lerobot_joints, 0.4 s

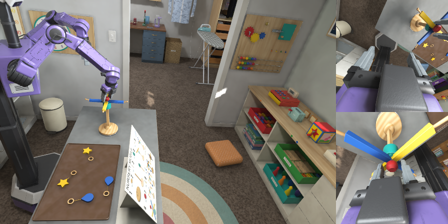R joints 141 -2 -18 95 53 -77 52, 494 -262 273, -15 29 -94, -88 -47 -1, 50. L joints 132 2 77 79 97 110 -144, 418 -50 453, 0 0 -100, 0 -100 0, 94. Torso joints 816. Base. Camera 230 -1433 992, 45 70 -56, 88 -47 12
{"right_j1.pos": 140.9, "right_j2.pos": -1.8, "right_j3.pos": -17.9, "right_j4.pos": 94.9, "right_j5.pos": 52.8, "right_j6.pos": -77.1, "right_j7.pos": 51.5, "right_grip.pos": 53, "left_j1.pos": 132.0, "left_j2.pos": 2.5, "left_j3.pos": 76.9, "left_j4.pos": 79.2, "left_j5.pos": 97.3, "left_j6.pos": 109.9, "left_j7.pos": -144.1, "left_grip.pos": 100, "t1.pos": 816.2, "forward.pos": 0.0, "left.pos": 0.0, "turn_left.pos": 0.0}

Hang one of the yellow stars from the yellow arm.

{"right_j1.pos": 141.4, "right_j2.pos": -1.7, "right_j3.pos": -18.0, "right_j4.pos": 94.6, "right_j5.pos": 52.7, "right_j6.pos": -78.1, "right_j7.pos": 52.2, "right_grip.pos": 53, "left_j1.pos": 132.0, "left_j2.pos": 2.5, "left_j3.pos": 76.9, "left_j4.pos": 79.2, "left_j5.pos": 97.3, "left_j6.pos": 109.9, "left_j7.pos": -144.1, "left_grip.pos": 100, "t1.pos": 816.2, "forward.pos": 0.0, "left.pos": 0.0, "turn_left.pos": 0.0}
